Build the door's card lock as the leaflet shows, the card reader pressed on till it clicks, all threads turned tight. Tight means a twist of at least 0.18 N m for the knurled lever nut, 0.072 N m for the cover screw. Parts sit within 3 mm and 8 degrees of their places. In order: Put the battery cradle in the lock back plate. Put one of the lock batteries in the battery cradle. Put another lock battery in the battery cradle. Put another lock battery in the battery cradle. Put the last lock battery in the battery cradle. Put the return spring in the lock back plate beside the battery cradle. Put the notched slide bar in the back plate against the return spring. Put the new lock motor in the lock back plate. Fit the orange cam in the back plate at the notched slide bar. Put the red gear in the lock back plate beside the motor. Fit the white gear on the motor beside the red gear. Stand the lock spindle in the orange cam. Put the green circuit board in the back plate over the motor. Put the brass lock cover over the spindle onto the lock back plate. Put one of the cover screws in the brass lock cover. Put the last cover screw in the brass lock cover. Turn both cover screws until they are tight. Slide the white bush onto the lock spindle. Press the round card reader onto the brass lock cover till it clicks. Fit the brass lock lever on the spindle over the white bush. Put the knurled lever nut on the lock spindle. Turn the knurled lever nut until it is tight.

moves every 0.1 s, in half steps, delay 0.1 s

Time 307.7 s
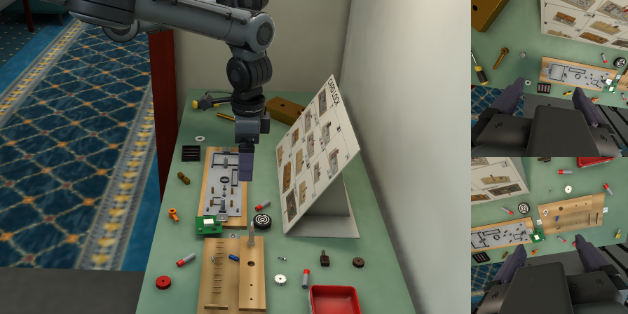C533 R505644471500600500497500400094e449543435 L511639578500600500497500400094e424600576

hold
R500494500 L500494500
R500480500e500482500 L500480500e500482500
R500464500e500464500 L500464500e500464500
R503456499e500456500 L502456501e500456500
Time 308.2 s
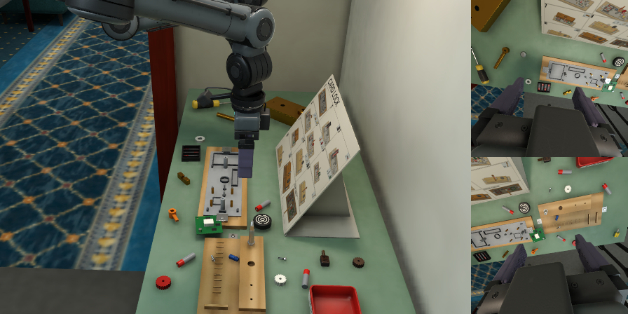C533 R505640471500600500497500400094e449542435 L511635578500600500497500400094e424598576

R500458500e500458500 L500458500e500458500
R498464499e499462502 L498466499e499460502
R500480500e499476502 L500480500e499474502
hold
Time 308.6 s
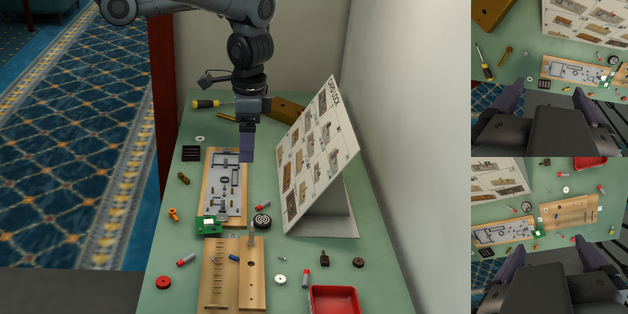C533 R505632471500600500497500400094e449532435 L511627578500600500497500400094e424589576

hold
hold
hold
R497502501 L498502499500500500496
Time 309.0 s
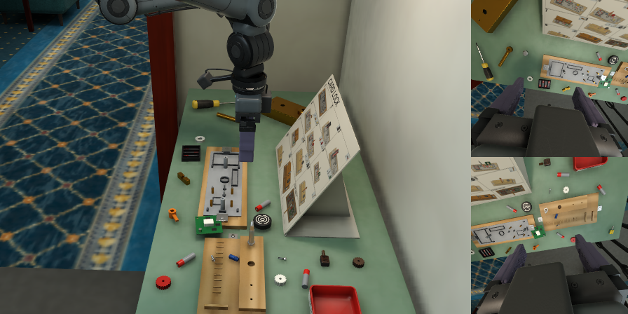C533 R505632471500600500497500400094e449532435 L511627578500600500497500400094e424588576

R481512502 L487520496
R462526501 L473542491
R437544500 L456562485
R423554502 L442572482
